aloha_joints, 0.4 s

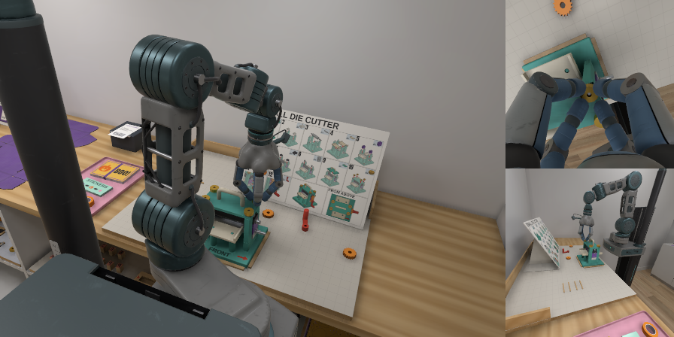R joints -64 76 -3 124 1 59 145, 414 88 177, 0 -1 -100, -93 -38 0, 22, tips 0 -20 157, 19 0 158, 0 21 159, -15 0 157. Torso joints 580. Base. Camera -286 -153 711, 80 29 -52, 37 -93 5
[-1.115, 1.319, -0.045, 2.158, 0.013, 1.029, 2.538, 0.14, 0.000, -0.020, 0.157, 0.019, 0.000, 0.158, 0.000, 0.021, 0.159, -0.015, 0.000, 0.157, 0.580, 0.000, 0.000, 0.000]

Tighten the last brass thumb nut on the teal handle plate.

[-1.149, 1.356, -0.034, 2.136, 0.010, 1.040, 2.043, 0.20, 0.000, -0.025, 0.157, 0.025, 0.000, 0.158, 0.000, 0.026, 0.157, -0.030, 0.000, 0.158, 0.580, 0.000, 0.000, 0.000]
